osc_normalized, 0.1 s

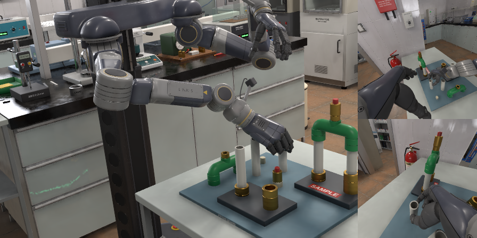R 593 -31 88, 5 53 -85, 99 -10 0, 17, tips 15 25 125, 15 70 125, 6 44 74, -10 41 66, -21 39 60. L 473 98 325, -1 -43 -90, -97 21 -9, 96, tips 15 12 123, 21 -106 124, 4 -106 125, -13 -107 122, -28 -104 102. Base. Camera 1197 -1114 629, -64 70 -33, 76 65 -10

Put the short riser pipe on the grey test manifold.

[0.000, 0.000, 0.000, 0.000, 0.000, 0.000, 0.76, 0.002, 0.017, 0.000, 0.004, -0.015, 0.000, 0.000, 0.000, 0.000, 0.000, 0.000, 0.000, 0.000, 0.000, 0.000, 0.000, 0.000, 0.000, 0.000, 0.000, 0.000, -1.00, 0.000, 0.000, 0.000, 0.000, 0.000, 0.000, 0.000, 0.000, 0.000, 0.000, 0.000, 0.000, 0.000, 0.000, 0.000, 0.000, 0.000, 0.000]
